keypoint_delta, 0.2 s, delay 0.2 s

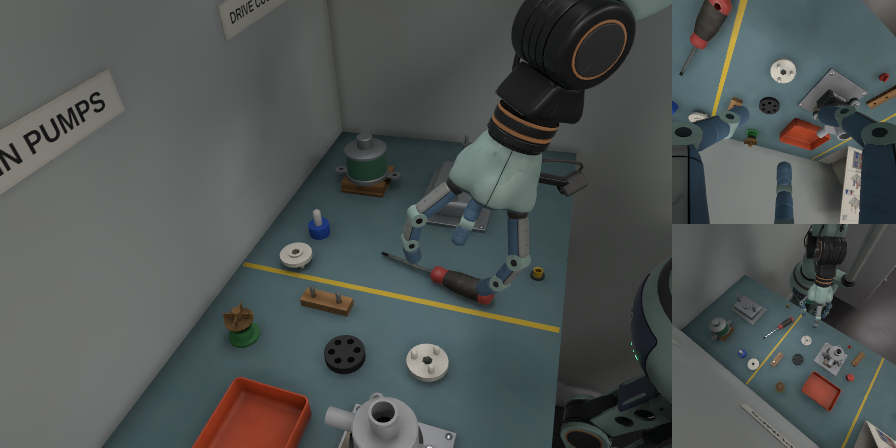R 89 397 427, -37 93 -5, -33 -19 -92, 79, tips 0 -48 146, 41 24 146, -41 24 146. Base. Camera 1473, -7 62 78, 99 11 0

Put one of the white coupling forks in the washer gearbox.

R499516498501501505498500497t500500500i500500500m500500500 B500500500
